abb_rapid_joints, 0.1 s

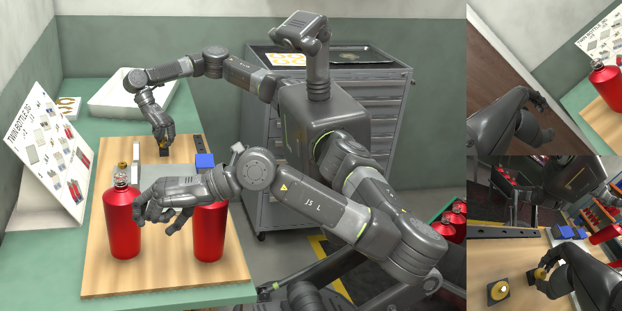R joints 113 56 -108 81 133 -97 -111, 458 -314 59, 0 0 -100, -71 71 0, 17, tips 15 29 124, 24 62 125, 5 60 125, -10 41 58, -21 40 52. L joints 118 89 -84 114 82 -53 20, 513 396 238, 42 -8 -91, -89 15 -42, 40, tips 15 -19 124, 24 -75 126, 7 -74 125, -10 -40 66, -21 -39 59. Torso joints 175. Base. Camera 536 1123 762, -19 -87 -46, -98 19 5
T_ROB_R: MoveAbsJ [113.3,55.5,-108.5,81.3,133.0,-97.0,-110.5], vmax, fine, tool0;
T_ROB_R: g_MoveTo 17.1;
T_ROB_R: Set_thumb [14.9,29.1,124.0];
T_ROB_R: Set_index [23.6,61.9,125.3];
T_ROB_R: Set_middle [5.4,60.5,125.0];
T_ROB_R: Set_ring [-9.5,41.1,57.7];
T_ROB_R: Set_little [-21.1,39.9,52.5];
T_ROB_L: MoveAbsJ [118.0,89.3,-83.6,114.1,81.9,-52.6,20.0], vmax, fine, tool0;
T_ROB_L: g_MoveTo 40.2;
T_ROB_L: Set_thumb [14.6,-19.1,124.1];
T_ROB_L: Set_index [23.8,-74.6,125.5];
T_ROB_L: Set_middle [6.6,-74.0,124.9];
T_ROB_L: Set_ring [-9.8,-40.0,65.8];
T_ROB_L: Set_little [-21.3,-39.3,59.4];
Set_torso [175.2];
Set_base [0.0,0.0,0.0];

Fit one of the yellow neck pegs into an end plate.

T_ROB_R: MoveAbsJ [116.5,55.8,-108.2,86.0,132.7,-93.9,-106.7], vmax, fine, tool0;
T_ROB_R: g_MoveTo 1.8;
T_ROB_R: Set_thumb [17.7,51.1,117.0];
T_ROB_R: Set_index [21.7,50.0,121.3];
T_ROB_R: Set_middle [5.3,51.2,121.2];
T_ROB_R: Set_ring [-10.5,41.9,56.2];
T_ROB_R: Set_little [-20.9,40.4,51.8];
T_ROB_L: MoveAbsJ [118.0,89.4,-83.7,114.1,81.9,-52.5,20.0], vmax, fine, tool0;
T_ROB_L: Set_thumb [14.7,-19.2,124.1];
T_ROB_L: Set_index [23.8,-74.6,124.9];
T_ROB_L: Set_middle [6.6,-74.1,124.9];
T_ROB_L: Set_ring [-9.9,-40.1,65.1];
T_ROB_L: Set_little [-20.7,-39.4,59.6];
Set_base [0.0,0.1,0.0];
